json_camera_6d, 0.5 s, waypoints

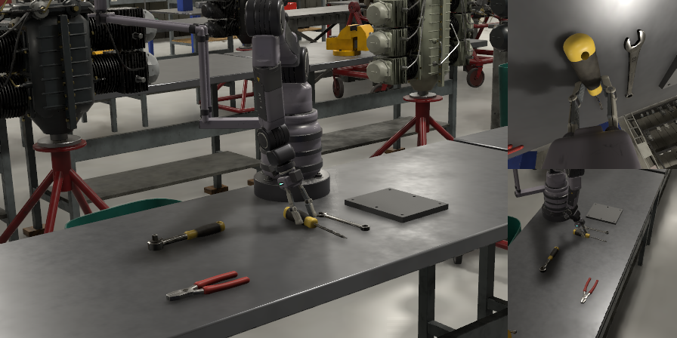R 119 107 1986, 37 93 8, 78 -36 52, 30. Camera 1502, -3 -97 -25
{"arm": {"position": [0.119, 0.107, 1.986], "rotation": [-0.508, 0.126, 0.852, 0.779, -0.357, 0.516], "gripper": 0.030}}

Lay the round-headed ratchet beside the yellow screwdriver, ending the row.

{"arm": {"position": [0.119, 0.110, 1.985], "rotation": [-0.500, 0.124, 0.857, 0.786, -0.351, 0.509], "gripper": 0.044}}
